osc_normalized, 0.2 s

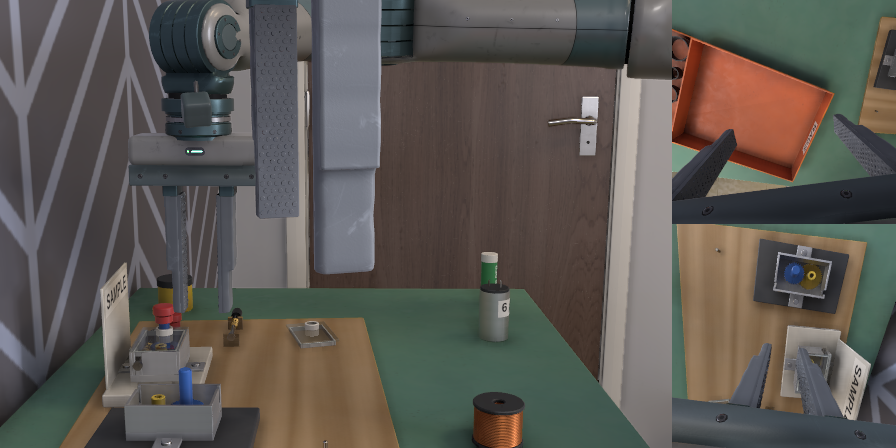R 707 -234 115, 1 0 -100, 96 -27 1, 33. L 697 175 268, 0 0 -100, 0 -100 0, 128. Base. Camera 790 563 338, -27 -95 -18, -96 27 0

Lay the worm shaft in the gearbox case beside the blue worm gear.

[-0.093, -0.336, 0.001, 0.008, 0.006, 0.026, 0.48, 0.000, 0.000, 0.000, 0.000, 0.000, 0.000, -1.00, 0.000, 0.000, 0.000]
